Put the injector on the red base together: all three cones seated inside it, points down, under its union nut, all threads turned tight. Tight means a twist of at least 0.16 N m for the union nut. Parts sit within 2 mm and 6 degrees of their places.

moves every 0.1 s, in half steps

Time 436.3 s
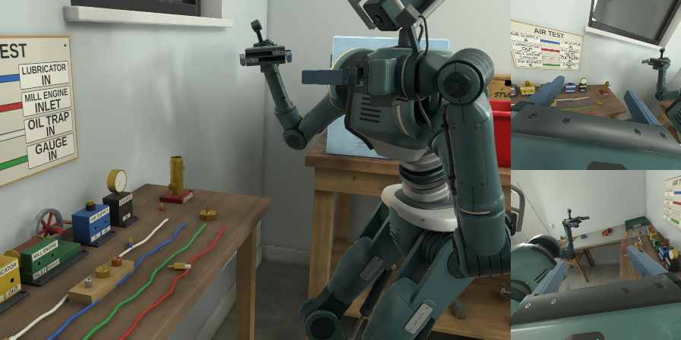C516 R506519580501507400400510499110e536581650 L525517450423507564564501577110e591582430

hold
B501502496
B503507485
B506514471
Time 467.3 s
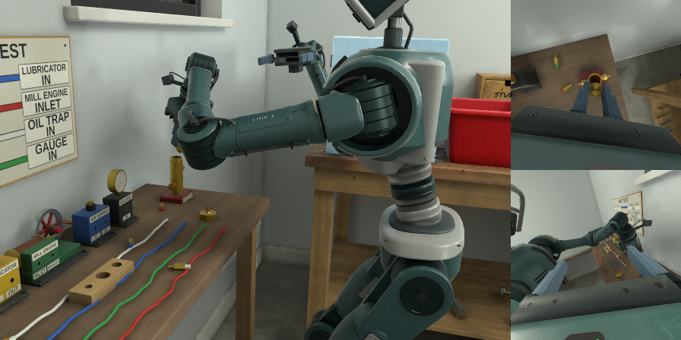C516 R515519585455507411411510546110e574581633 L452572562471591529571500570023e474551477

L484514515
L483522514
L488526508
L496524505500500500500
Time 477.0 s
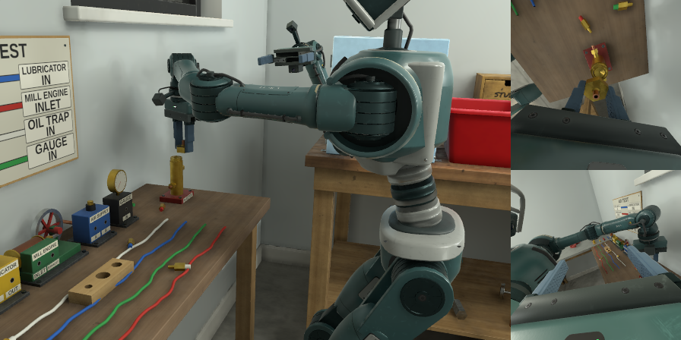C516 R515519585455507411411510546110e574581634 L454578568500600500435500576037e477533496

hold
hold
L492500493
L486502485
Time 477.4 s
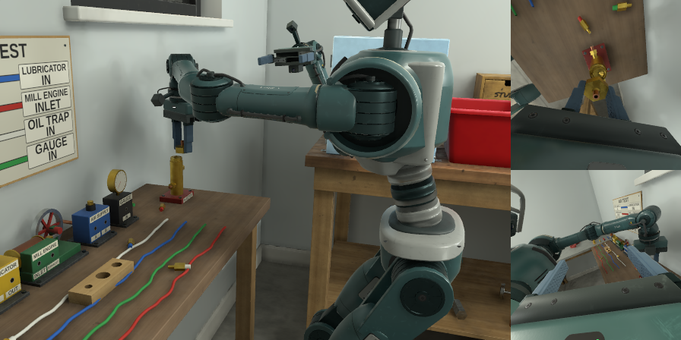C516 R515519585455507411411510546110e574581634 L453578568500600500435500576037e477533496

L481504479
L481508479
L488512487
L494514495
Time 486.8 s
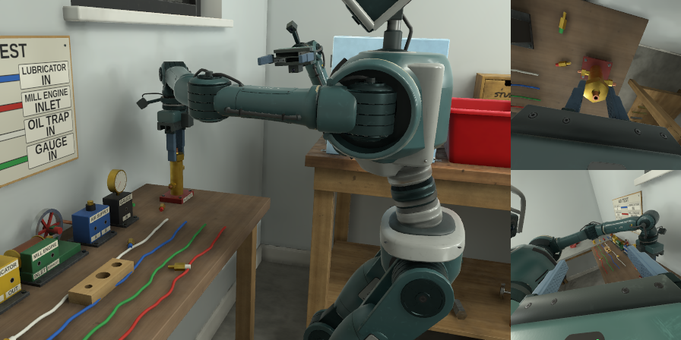C516 R515519585455507411411510546110e573581634 L449583564500600499531501595037e475532493

L501500498503612500500
L501500498503612500500
L501500498503612500500
L501500498503612500500
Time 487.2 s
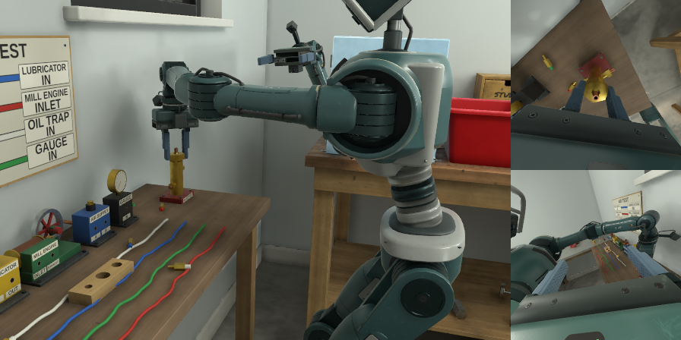C516 R515519585455507411411510546110e573581634 L449583564500600499590500543037e476532494

L501500498503610500500
L501500498503610500500
L501500498504610498500
L501500498504612498500
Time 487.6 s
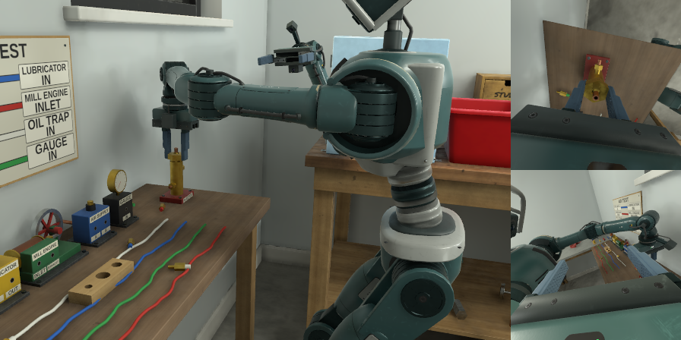C516 R515519585455507411411510546110e573581634 L449583564500600499594500465037e476532493

L501500498503612500500
L501500498503612500500
L501500498503612500500
L501500498503612500500
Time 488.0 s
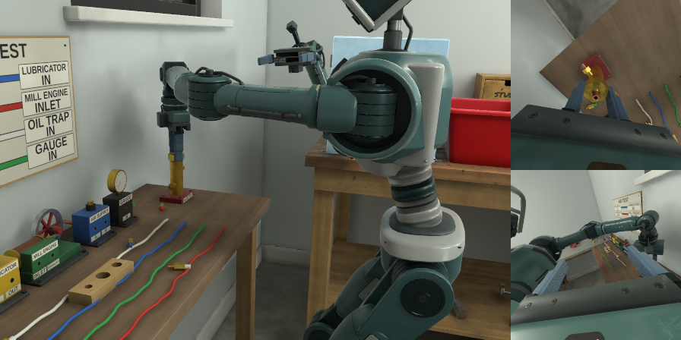C516 R515519585455507411411510546110e573581634 L449583564500600499539500408037e475531493

L501500498503610500500
L501500498503610500500
L501500498503612500500
L501500498503612500500
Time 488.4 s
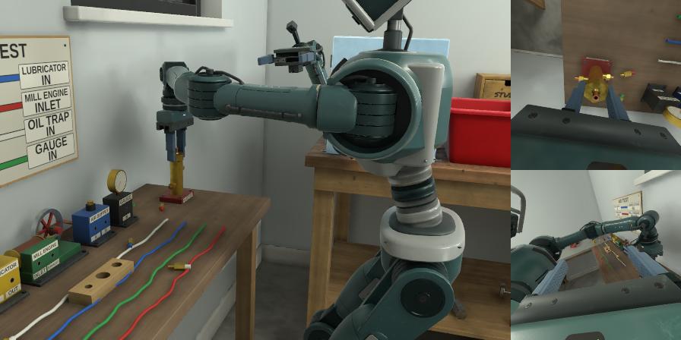C516 R515519585455507411411510546110e573581634 L449583564500600499461499408037e475531493

L501500498503612500500
L501500498503598500500
L501500498501558498500
hold
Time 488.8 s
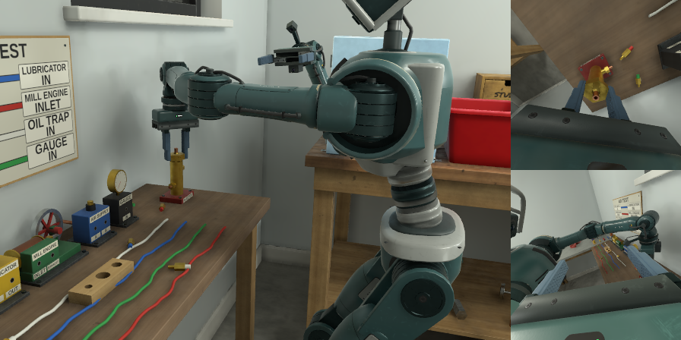C516 R515519585455507411411510546110e573581634 L449583564500600499413499450037e475531493

L501500498501504498500
hold
L501500498501500498511
hold
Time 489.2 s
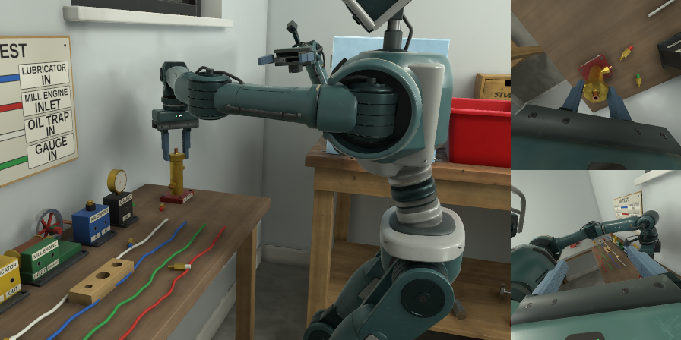C516 R515519585455507411411510546110e573581634 L449583564500600499413500451047e475531493

hold
hold
L500500503500488500500
L500500500500448500500
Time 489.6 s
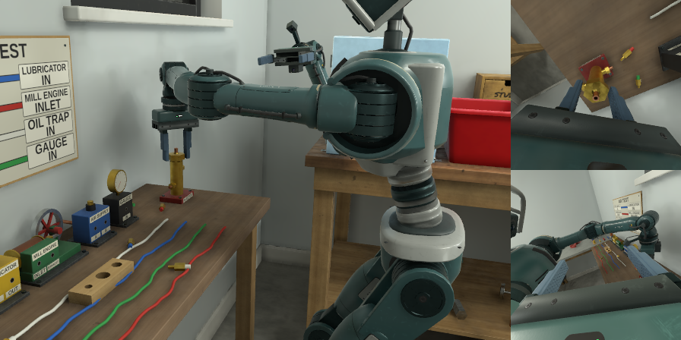C516 R515519585455507411411510546110e573581634 L449583564500600500417500444048e475531493

L500500500500410500500
L500500500500392500500
L500500500498390499500
L500500500498390499500
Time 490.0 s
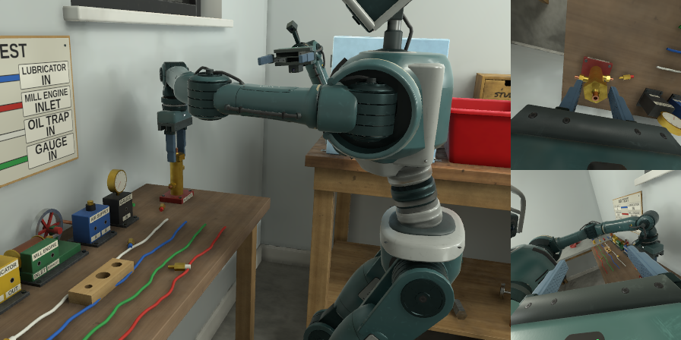C516 R515519585455507411411510546110e573581634 L449583564500600500480500402048e475531493

L500500500500390500500
L500500500500390500500
L500500500500390500500
L500500500500390497500
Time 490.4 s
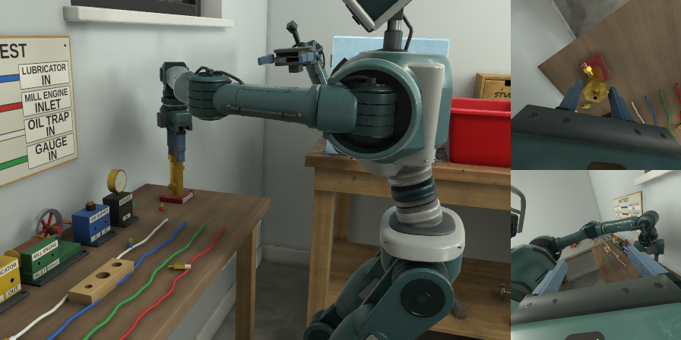C516 R515519585455507411411510546110e573581634 L449583564500600500557500418048e475531493

L500500500500392497500
L500500500500392500500
L500500500499390502500e497506500
L500500500498390499500
